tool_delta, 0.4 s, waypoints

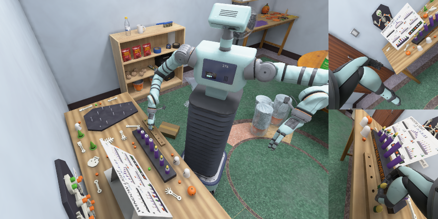R -98 914 871, -1 100 0, -23 -1 -97, 3, tips 15 26 90, 16 47 92, 5 36 59. L 451 585 482, 0 100 0, 80 0 60, 81, tips 13 10 103, 18 -89 104, 3 -90 105. Base. Camera 957, -1 65 76, 100 2 0

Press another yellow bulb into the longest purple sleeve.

R512548443500500500497t501505498i501496498m500500497 L500500500500500500500 B500500500
